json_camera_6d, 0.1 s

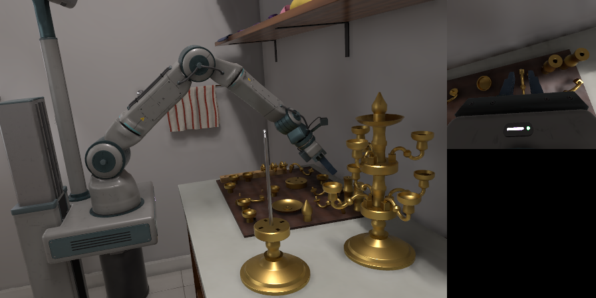R 362 67 1195, 69 71 17, 0 24 -97, 29. Base. Camera 479, -10 -97 -23
{"arm": {"position": [0.362, 0.067, 1.195], "rotation": [0.728, -0.666, -0.164, 0.000, 0.239, -0.971], "gripper": 0.029}, "base": [0.000, 0.000, 0.000]}

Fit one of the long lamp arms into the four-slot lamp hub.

{"arm": {"position": [0.363, 0.068, 1.196], "rotation": [0.728, -0.665, -0.164, -0.001, 0.239, -0.971], "gripper": 0.029}, "base": [0.000, 0.000, 0.000]}
